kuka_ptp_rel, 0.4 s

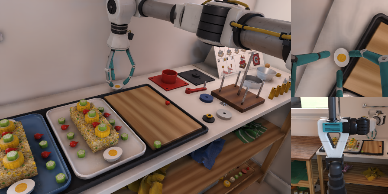R joints 90 28 -81 31 -98 86 13, 773 -312 42, 4 -1 -100, -98 18 -4, 51, tips 0 -31 199, 27 16 200, -28 16 199. Torso joints 278. Camera 112 162 458, 61 -60 -51, -66 -75 9

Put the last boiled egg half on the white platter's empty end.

PTP_REL {A1 -1.02, A2 -0.36, A3 -0.01, A4 -0.80, A5 -0.02, A6 -1.13, A7 -0.41}
GRIP(57.0)
SET_thumb({thumb_x 0.0, thumb_y -3.9, thumb_z 0.0})
SET_index({index_x 3.1, index_y 1.2, index_z 0.0})
SET_middle({middle_x -2.2, middle_y 1.0, middle_z 0.0})
